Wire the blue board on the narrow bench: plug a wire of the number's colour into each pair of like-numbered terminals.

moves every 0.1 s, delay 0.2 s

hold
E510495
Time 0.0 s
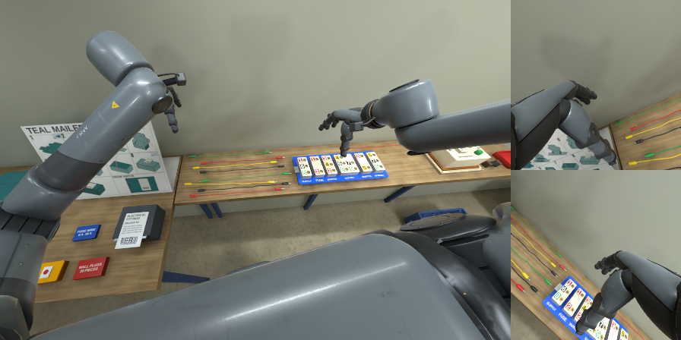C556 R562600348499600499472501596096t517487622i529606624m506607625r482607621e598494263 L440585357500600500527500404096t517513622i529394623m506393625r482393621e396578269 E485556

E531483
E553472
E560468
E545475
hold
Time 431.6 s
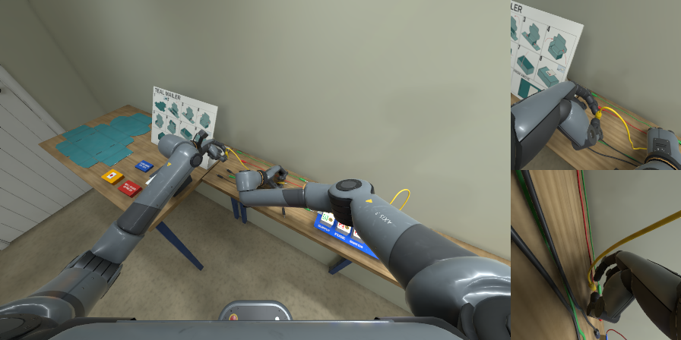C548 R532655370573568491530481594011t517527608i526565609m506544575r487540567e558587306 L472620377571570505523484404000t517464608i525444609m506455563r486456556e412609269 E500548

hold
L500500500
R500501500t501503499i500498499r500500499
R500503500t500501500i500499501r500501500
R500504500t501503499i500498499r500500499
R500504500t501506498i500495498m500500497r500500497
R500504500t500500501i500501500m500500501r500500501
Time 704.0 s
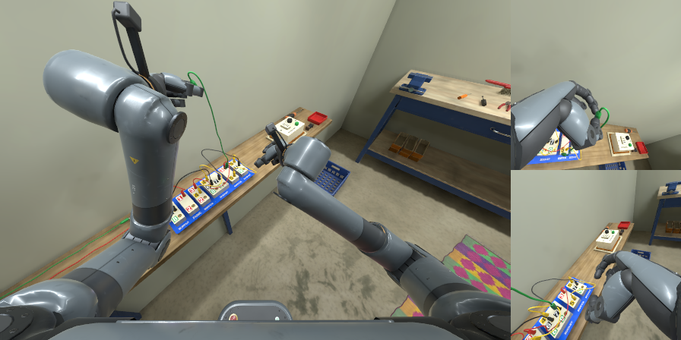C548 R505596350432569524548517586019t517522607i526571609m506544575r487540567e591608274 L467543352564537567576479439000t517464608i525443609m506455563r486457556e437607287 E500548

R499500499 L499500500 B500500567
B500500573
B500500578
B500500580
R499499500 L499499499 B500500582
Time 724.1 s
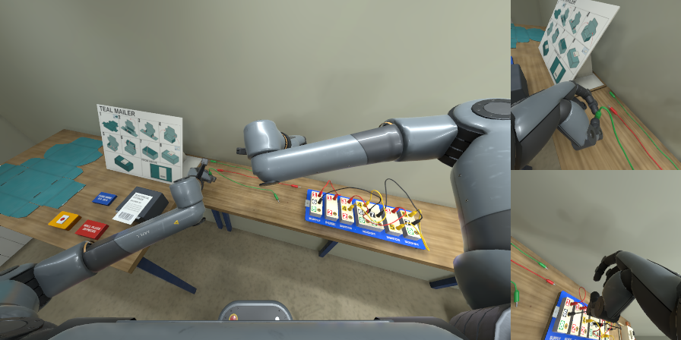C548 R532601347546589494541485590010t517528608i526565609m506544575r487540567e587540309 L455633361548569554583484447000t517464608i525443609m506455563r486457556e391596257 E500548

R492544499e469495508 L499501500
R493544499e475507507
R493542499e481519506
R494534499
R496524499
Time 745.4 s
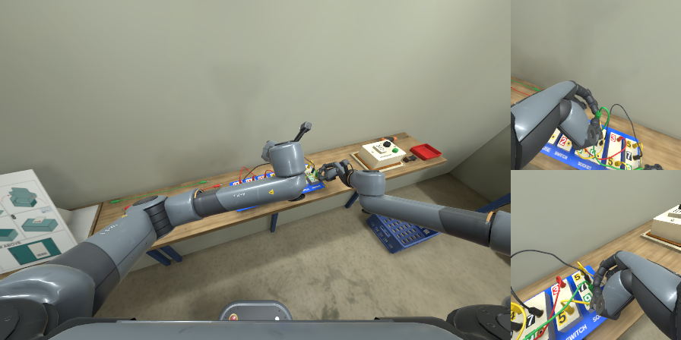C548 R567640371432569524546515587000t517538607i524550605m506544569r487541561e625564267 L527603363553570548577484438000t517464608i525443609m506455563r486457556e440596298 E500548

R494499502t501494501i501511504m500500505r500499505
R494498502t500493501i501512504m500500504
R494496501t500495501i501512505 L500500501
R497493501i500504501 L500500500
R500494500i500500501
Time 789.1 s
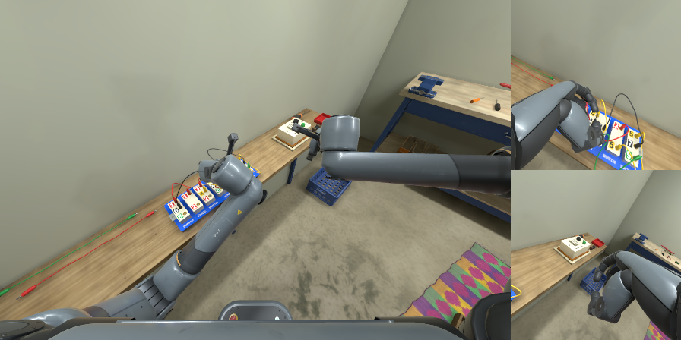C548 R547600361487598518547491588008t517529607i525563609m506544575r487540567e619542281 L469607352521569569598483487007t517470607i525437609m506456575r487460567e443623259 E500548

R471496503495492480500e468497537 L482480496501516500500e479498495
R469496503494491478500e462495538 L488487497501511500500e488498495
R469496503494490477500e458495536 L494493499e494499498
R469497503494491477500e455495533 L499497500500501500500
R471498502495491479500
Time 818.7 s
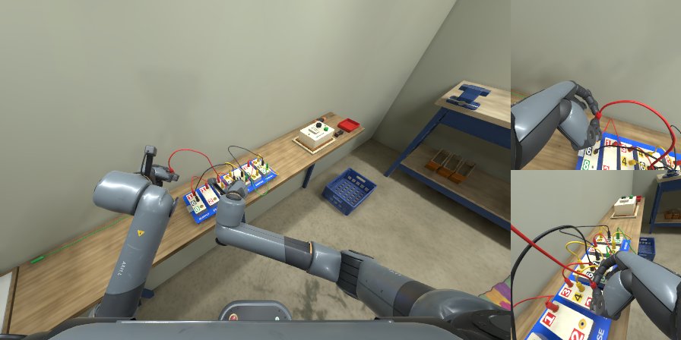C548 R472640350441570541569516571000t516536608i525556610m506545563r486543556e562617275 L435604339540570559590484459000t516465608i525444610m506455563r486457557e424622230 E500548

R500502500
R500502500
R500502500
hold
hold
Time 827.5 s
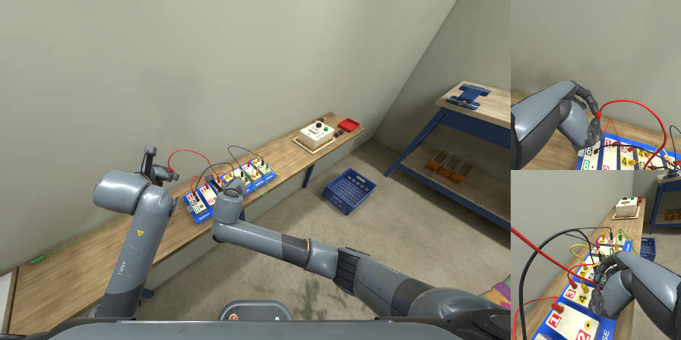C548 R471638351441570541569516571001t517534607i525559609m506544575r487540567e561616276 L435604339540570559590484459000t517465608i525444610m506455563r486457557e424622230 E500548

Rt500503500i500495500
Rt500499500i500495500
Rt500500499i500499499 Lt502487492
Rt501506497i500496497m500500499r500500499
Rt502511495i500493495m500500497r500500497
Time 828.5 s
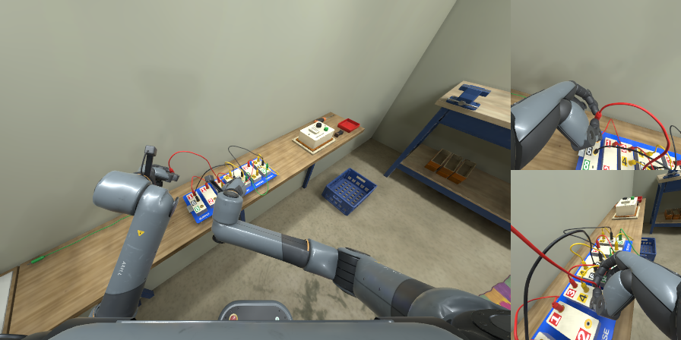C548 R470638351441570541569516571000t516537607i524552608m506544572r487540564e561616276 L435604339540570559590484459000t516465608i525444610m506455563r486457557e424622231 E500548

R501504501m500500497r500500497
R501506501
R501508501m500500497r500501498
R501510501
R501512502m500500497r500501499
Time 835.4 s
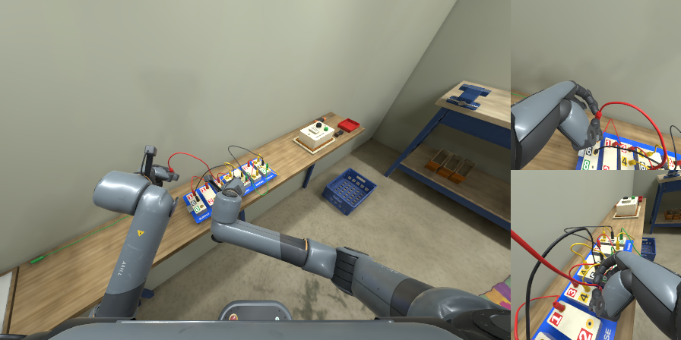C548 R470638351441570541569516571001t517533607i525558608m506544572r487540563e560616276 L435604339540570559590484459000t517465608i525444610m506455563r486457557e424622230 E500548

Ri500499500
Ri500498500
Rt500503500i500498500
Rt500505501i500495500
Ri500495500
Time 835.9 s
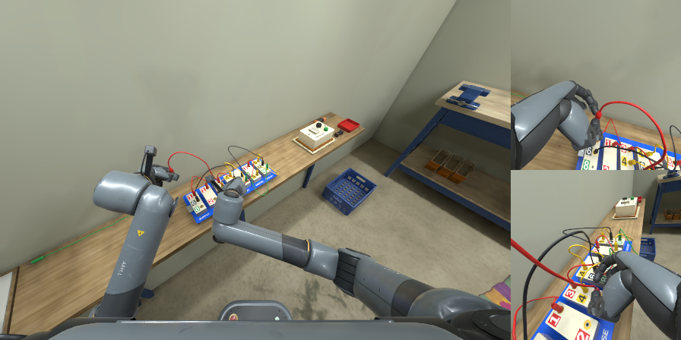C548 R471638351441570541569516571006t517530607i525562609m506544575r487540567e561617275 L435604339540570559590484459000t517465608i525444610m506455563r486457557e424622230 E500548

Rt500503500i500495500
R500501500t500503500i500495500
Rt500503500i500495500
Rt500499500i500495500
Rt501502498i500497498
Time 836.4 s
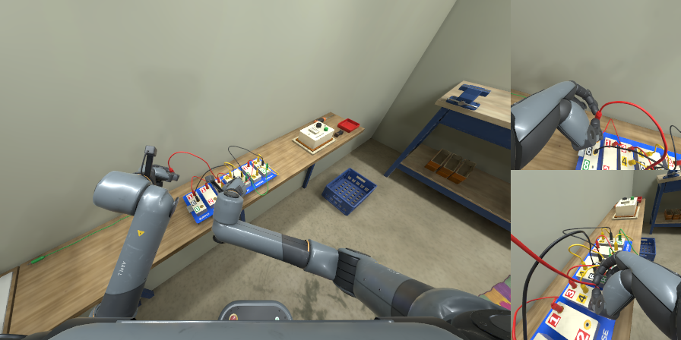C548 R471638351441570541569516571000t517536608i525555609m506544575r487540567e561617275 L435604339540570559590484459000t517465608i525444610m506455563r486457557e424622230 E500548

Rt501508496i499493495m500500497r500500497
Rt502512495i500491494
Rt502511495m500500497r500500497
Rt502511495i499491495m500500497r500500497
Rt503511494m500500497r500500497
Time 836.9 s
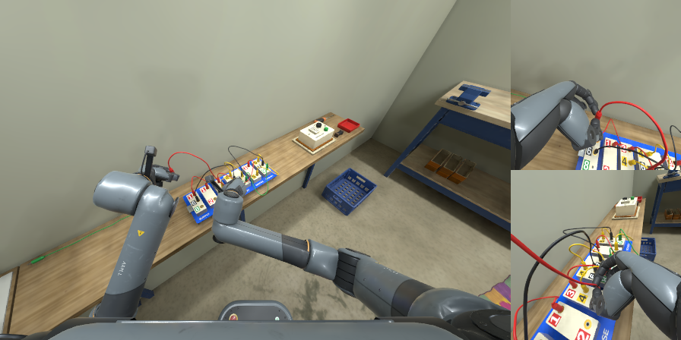C548 R471638351441570541569516571000t516537608i524551608m506544572r487540564e561617276 L435604339540570559590484459000t517465608i525444610m506455563r486457557e424622230 E500548

R501503501m500500497r500500497
R501504501t503511495i500493496m500500497r500500497
R501506500m500500497
R501508501m500500497r500501497
R501510501m500500497
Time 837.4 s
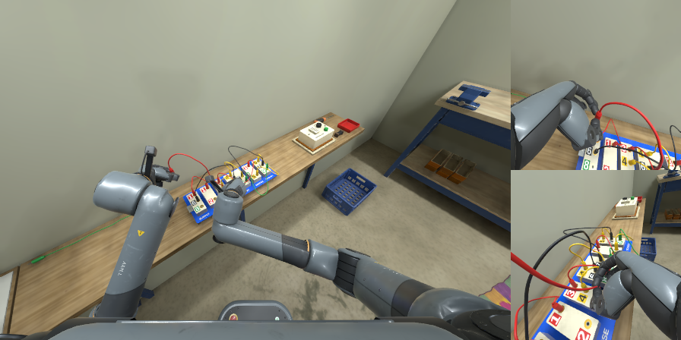C548 R470638351441569541569516571000t516538607i524549607m506544567r487540560e561617276 L435604339540570559590484459000t517465608i525444610m506455563r486457557e424622231 E500548

R501512501
Rm500501498r500501499
hold
hold
R501513502
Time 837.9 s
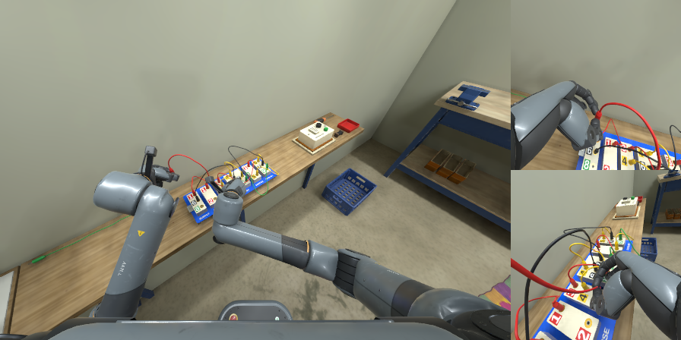C548 R470638351441569542568516571000t516538607i524548606m506545563r487542557e561617276 L435604339540570559590484459000t517465608i525444610m506455563r486457557e424622231 E500548

R500515502
R500517502
R501519503
hold
hold
hold
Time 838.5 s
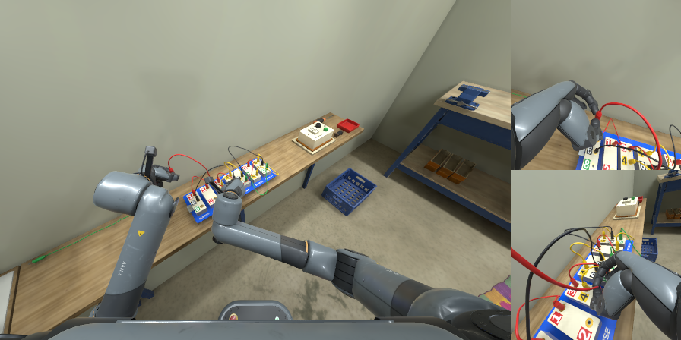C548 R469639352440568542568516571000t516537607i524547604m506545563r487542557e560617276 L435604339540570559590484459000t517465608i525444610m506455563r486457557e424623231 E500548

hold
hold
R501507500i500495499r500501500
R501500500t502507496i500500501m500499503r500500502
R501499501t502499499i501509503m500498507r500499505
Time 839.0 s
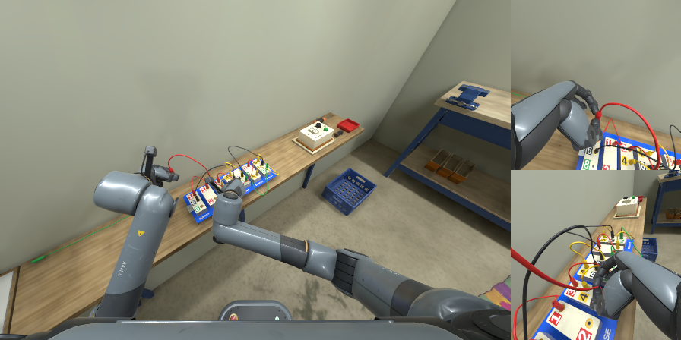C548 R469640352441569542568516571000t516537608i524547604m506545563r487542557e560617276 L435604339540570559590484459000t517465608i525444610m506455563r486457557e424623231 E500548

R502499500t501493501i501514503m500500506r500497507
R506497496t501491501i501514503m500499508r500498507e507500500
R510494493t500493500i501510501m500500506r500500505e512501498
R514486490t500497499i500503500e514501495
R516478488e514501494
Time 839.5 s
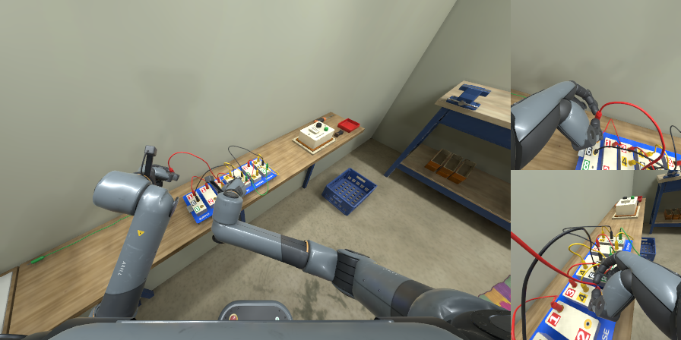C548 R471639350441570541569516571003t517532608i525560609m506544571r487540564e561617275 L435604339540570559590484459000t517465608i525444610m506455563r486457557e424622230 E500548

R514467490r500500501e510499499
R511458492e504498504
R511453494e501496507
R513455496e501496507
R521460499500501500500t500501500e505496506
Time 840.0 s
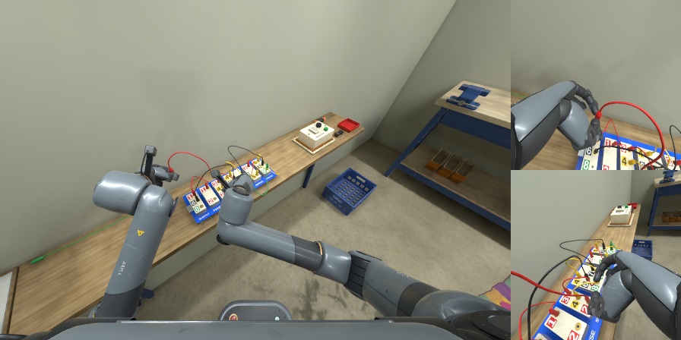C548 R478624346441570541569516571008t517529607i525563609m506544575r487540567e567617274 L435604339540570559590484459000t517465608i525444610m506455563r486457557e424622231 E500548

R530465502e512496503 L501500500500499500500
R538475506500502500500e519497498 L506499498500496500500
R544484509e524498494 L512498497500492500500
R547490511500502500500e527498491 L520496494500487500500
R547493512499502500500e527497489 L527494493500482500500
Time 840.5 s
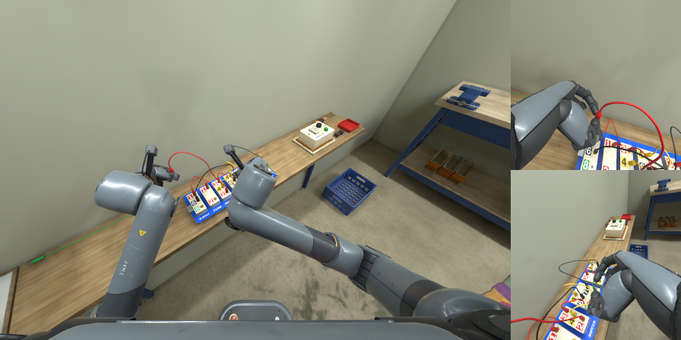C548 R492605346442570542570516570007t517530607i525563609m506544575r487540567e572615276 L436604339539570560591484461000t517465608i525444610m506455563r486457557e425623231 E500548

R546494512500502500500e526496487 L532493492500478500500t504486493i499514491
R545495511500502499500e525496487 L535495491500475500500t504483491i499516489
R541495510500502499500e521496488 L536500492500474500500t505480489i499518487
R536495509500502500500e517496490 L536508495500475500500t505478486i498520484e554501515
R527496507 L529525500500479500500t506476484i499522482e548500497
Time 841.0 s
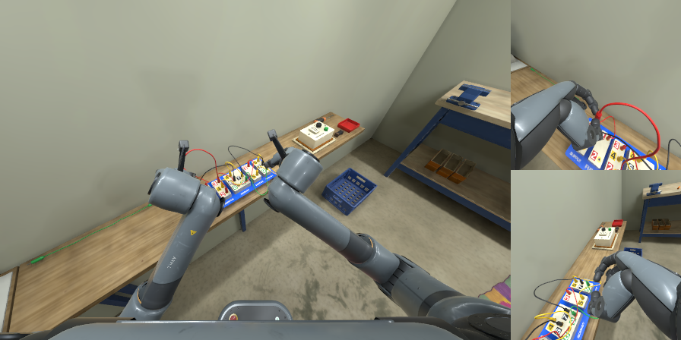C548 R516600352443570543572517568007t517530607i525563609m506544575r487540567e586613270 L449601335516570570598483494000t517465608i525444610m506455563r486457557e436625243 E500548

R518497504500501500500 L521541505499485500500t506476485e522500492
R508498502 L509550509500493500500t505480488i498518486m500500499r500499499e499501490
L500553511500498500500t505484491i499515489r500499498e492502487
L497551510t505483490i499516488r500500499e492502487
R500500500 L499545508t505481488i499518486e493501489
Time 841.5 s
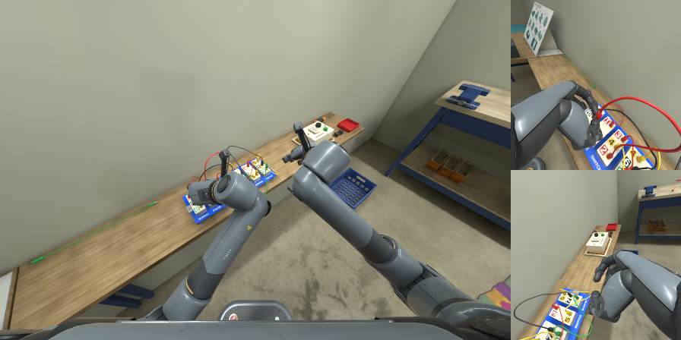C548 R529599356444570544573517566007t517530607i525563609m506544575r487540567e591612267 L461616337492569572595484526000t516465608i525444610m506455563r486457556e451626244 E500548

L500533504t505478486i498520484m500500501e495500492
L500522502500500499500t506476484i498522482r500500501e497500495
L499512501t506476485
L499504500t506480488i499518486m500500499r500499500
Lt505484491i499515490r500499499
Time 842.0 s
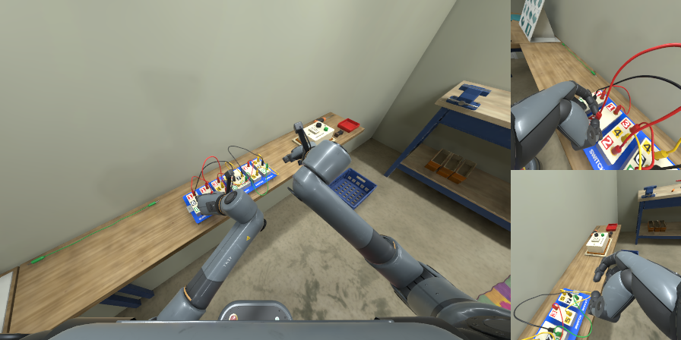C548 R529599356444570544573517566007t517530607i525563609m506544575r487540567e592612267 L461637341492569572595484527000t516465608i525444610m506455563r486457556e449626239 E500548

Lt504487493i499512492r500500499
Lt504487493r500501500
Lm500500501
L500501500
L501502501
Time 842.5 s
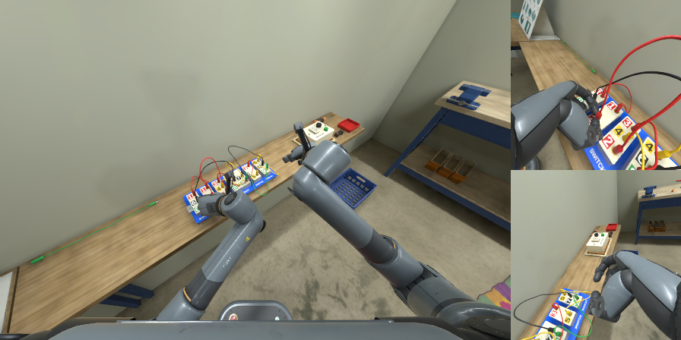C548 R529599356444570544573517566007t517530607i525563609m506544575r487540567e592612267 L461638341492569571595483527000t517465608i525444610m506455562r486457555e449626239 E500548

L502503501
L502503501
L501503500
hold
L499502499
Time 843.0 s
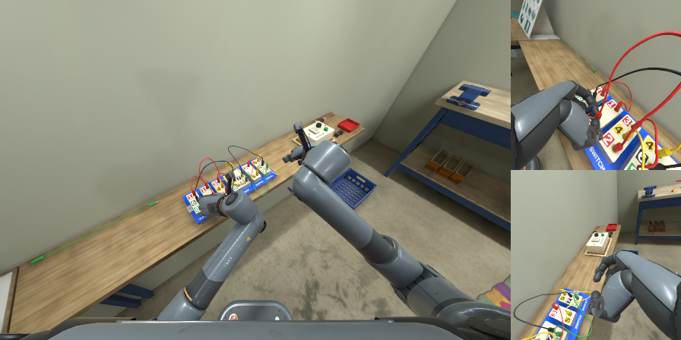C548 R529599356444570544573517566007t517530607i525563609m506544575r487540567e592612267 L461639341492570571595483527000t517465608i525444610m506455563r486457556e449626239 E500548

hold
L500502500
hold
L500501500
L500501500
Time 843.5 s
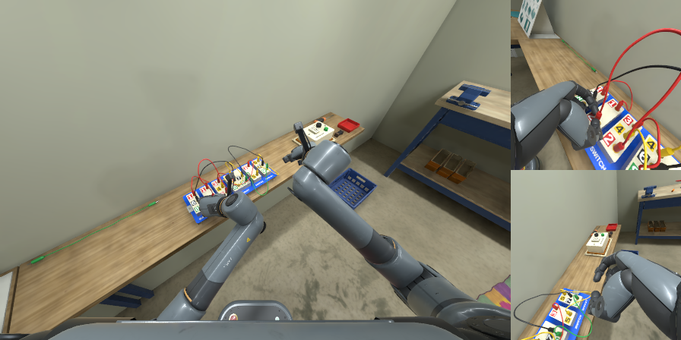C548 R529599356444570544573517566007t517530607i525563609m506544575r487540567e592612267 L461640341492569572595483527000t517465608i525444610m506455563r486457556e449626239 E500548

L500502500
L500502500
L500502500t504485492i499514491r500500501
L500500500t504483490i499516489
Lt505482489i499517488
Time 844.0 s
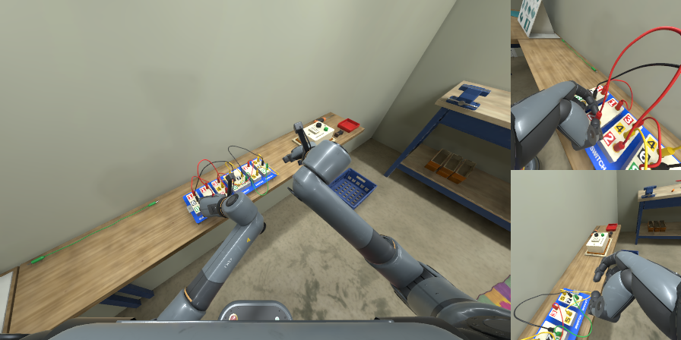C548 R529599356444570545573517566007t517530607i525563609m506544575r487540567e592612267 L461640341492569572595483527000t517465608i525444610m506455563r486457556e449626239 E500548

hold
hold
hold
hold
L500499500t504484491i499515490r500500499
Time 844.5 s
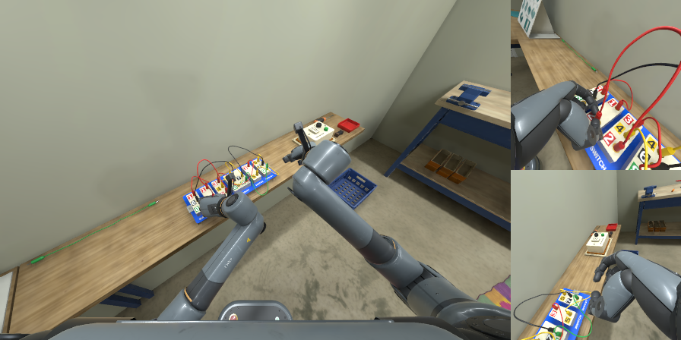C548 R529599356444570544573517566007t517530607i525563609m506544575r487540567e592612267 L461640341492569572595483527000t517465608i525444610m506455563r486457557e449626239 E500548

L500497501t504487493i499512492
L499497503
L499499504
L499501503
L500502501
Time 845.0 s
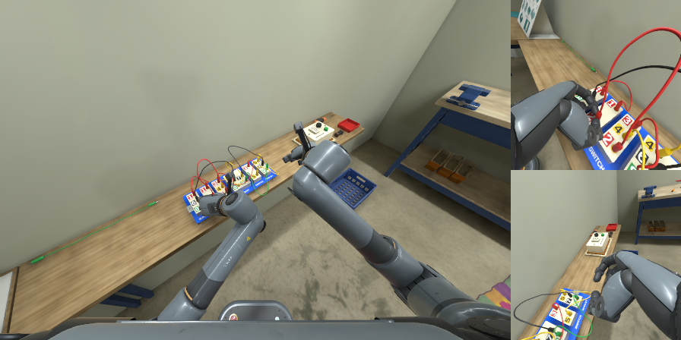C548 R529599356444570544573517566007t517530607i525563609m506544575r487540567e592612267 L461639342492570571595483527000t517465608i525444610m506455563r486457556e449626239 E500548

L500502500
L500502500
L500502500
hold
L500501499
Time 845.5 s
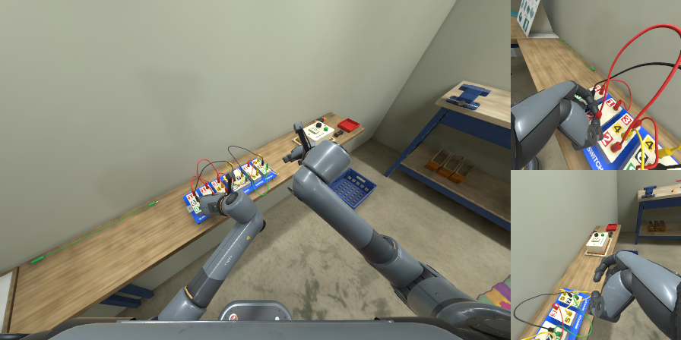C548 R529599356444570544573517566007t517530607i525563609m506544575r487540567e592612267 L461640342492569572595483527000t517465608i525444610m506455563r486457556e449626240 E500548

hold
hold
Lt503485492i499513491r500500501
Lt504481489i499517488
L500501500t504479487i499519486
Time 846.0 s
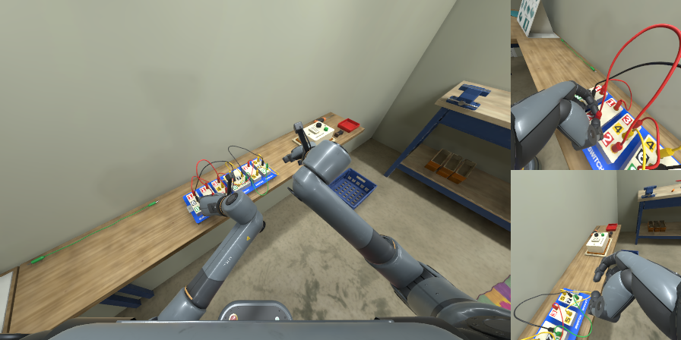C548 R529599356444570544573517566007t517530607i525563609m506544575r487540567e592612267 L461641342492569572595483527000t518465608i525444609m506455563r486457556e449626239 E500548

L500502500t505477485i499521484
L500503500t505474483i498523482
L500503500t505475483i498522482
L500503500t505479487i499519486r500500499
L500504500t506477485i499521484
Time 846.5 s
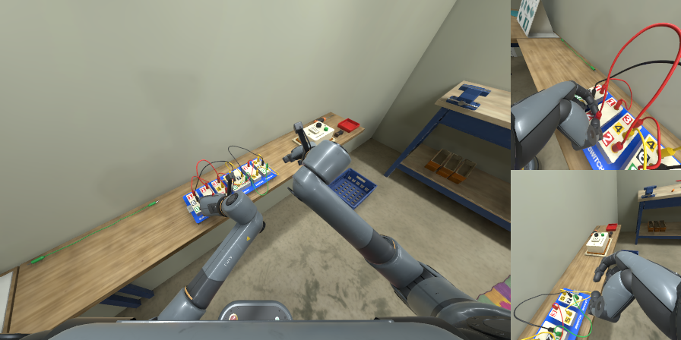C548 R529599356444570544573517566007t517530607i525563609m506544575r487540567e592612267 L461641342492569572595483527000t517465608i525444610m506455563r486457557e449626239 E500548

L500505500t506475483i498523482
L500504500t506474482i498524481
L500504500r500500501
L500505500t507474482
Li498524480
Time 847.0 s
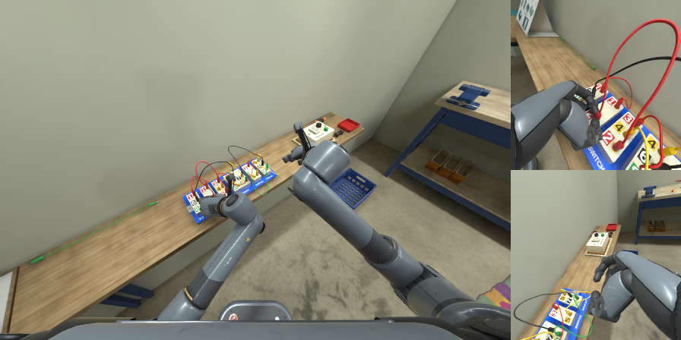C548 R529599356444570545573517566007t517530607i525563609m506544575r487540567e592612267 L461642342492569572595483526000t516465608i525444610m506455563r486457556e449626239 E500548

hold
hold
L500502500t503485492i499513491
L500500500t499500500i500501500
L500499500t500501500i500499500
L500496500t500502500i500498500
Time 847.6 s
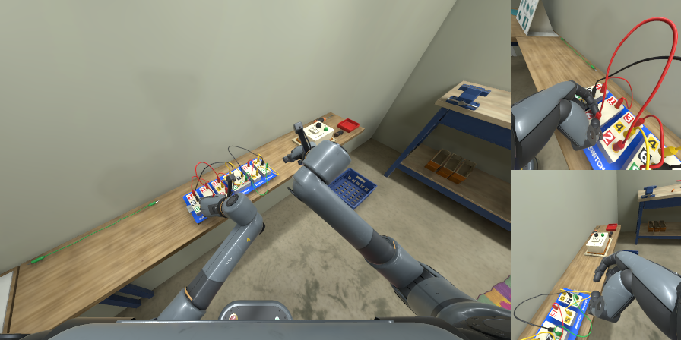C548 R529599356444570545573517566007t517530607i525563609m506544575r487540567e592612267 L461643342492569572595483526000t516465608i525444610m506455563r486457557e449626239 E500548

L500489501t500503500i500497500
L500484501t500503500i500497500
L500488502t501504500i501495500m500501504r500501504
L500495503t501502499m500502507r500501505
L500499503i500498499m500501508r500501505
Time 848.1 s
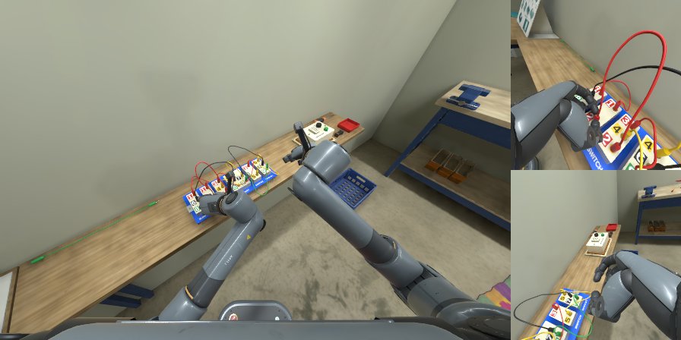C548 R529599356444570544573517566007t517530607i525563609m506544575r487540567e592612267 L461639342492569572595483526003t516468608i525441610m506455563r486457557e450626240 E500548

Lm500500506r500501505
Lm500500505r500501504
Lt501496500i500503500r500501504
Lt501495500i500505500m500500502
hold
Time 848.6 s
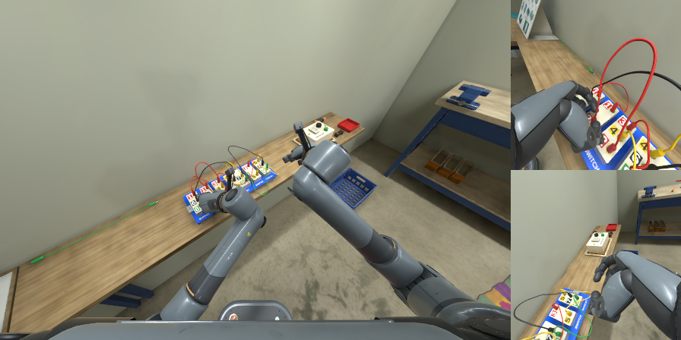C548 R529599356444570544573517566007t517530607i525563609m506544575r487540567e592612267 L461637343492570571595483527006t517470607i525438609m506456573r487459564e450626241 E500548

Lt500497500i500505500
Li500505500
Lt500497500i500505500
Lt500497500i500505500
Lt500501500i500505499
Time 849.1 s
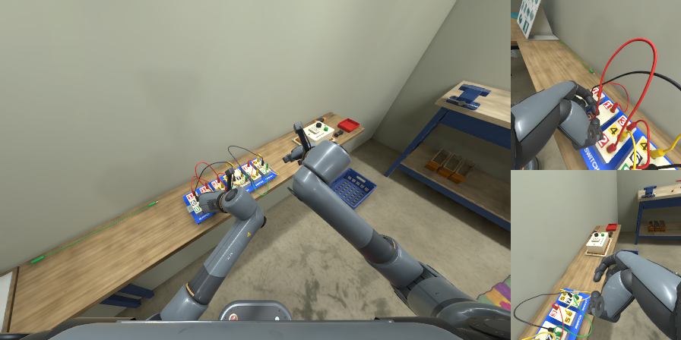C548 R529599356444570544573517566007t517530607i525563609m506544575r487540567e592612267 L461637343492569572595483527000t517464607i525445609m506457575r487460567e450626241 E500548

L500501500t501496498i500504497m500500499r500500499
Lt501491496i499508495m500500497r500500497
Lt501487494i499510493
Lm500500497r500500497
Lt502488494m500500497r500500497
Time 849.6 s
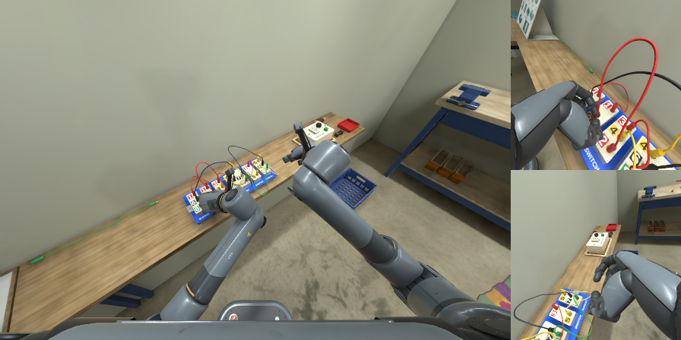C548 R529599356444570544573517566007t517530607i525563609m506544575r487540567e592612267 L461637343492569572595483527000t517465608i524449609m506456574r487460565e450626241 E500548

L499502500m500500497r500500497
L499503500m500500497r500500497
L499505500m500500497r500500497
L499507500m500500497
L499509500m500500497r500499498
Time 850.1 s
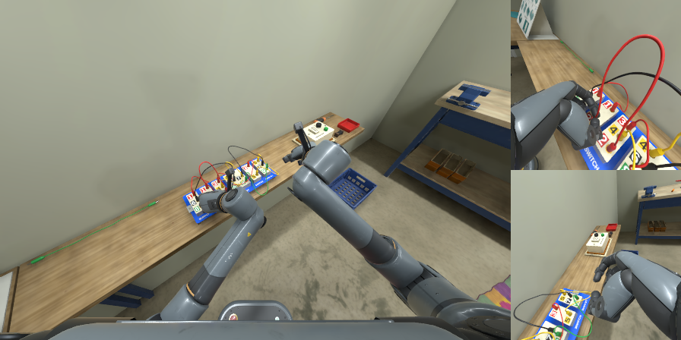C548 R529599356444570545573517566007t517530607i525563609m506544575r487540567e592612267 L461637343492569572595483526000t517464608i524449609m506456569r487460561e450626241 E500548

L498511500m500500497r500499498
L498511500
hold
Lm500499499r500499499
hold
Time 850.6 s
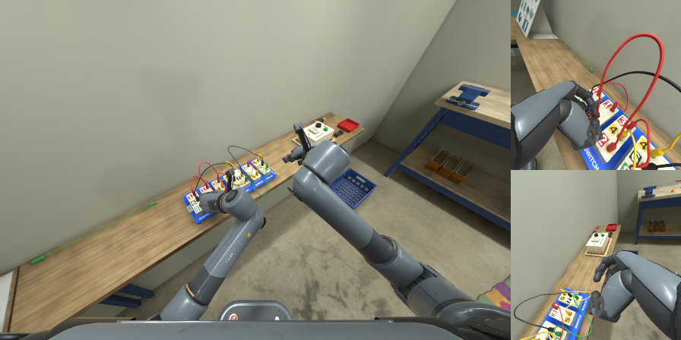C548 R529599356444570545573516566007t517530607i525563609m506544575r487540567e592612267 L461638344492569572595483526000t517464607i524450607m506456564r487459557e450626241 E500548

hold
L499511501
L499513501
L499515501
L500515501
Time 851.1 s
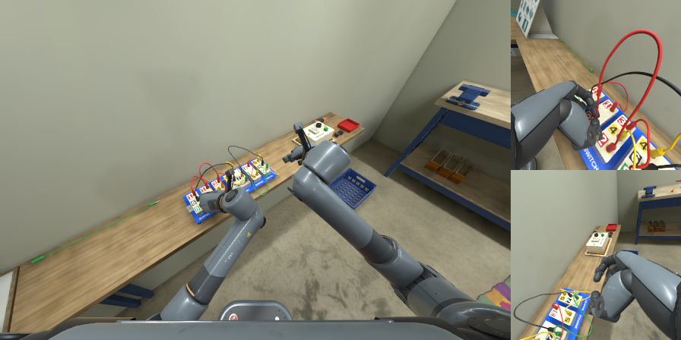C548 R529599356444570545573516566007t517530607i525563609m506544575r487540567e592612267 L461638344492569572595483526000t517465608i524450606m506455563r486458556e450626241 E500548

hold
L500513500
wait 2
Rt500504500i499496500 L500505500e497500502
L500498500i499507497
Ri499495500 L501497501t502492496i500503499m500500503r500500502
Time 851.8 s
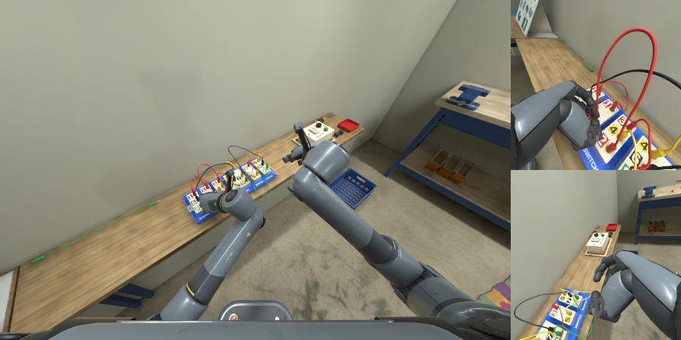C548 R529599356444570545573516566007t517530607i525563609m506544575r487540567e592612267 L461639345492569572595483526000t517465608i524450606m506455563r486458556e450626241 E500548

Rt500502500i499495500 Lt501500498i500493501m500500506r500502506
Rt500502500 Lt501506500i501487502m500501510r500501507
Rt500503500i500498500 Lt501508501i501487502
Rt500499500 Lm500500505r500501505
Rt501503498i500496498m500500499r500500498 Lt500502500i500497500
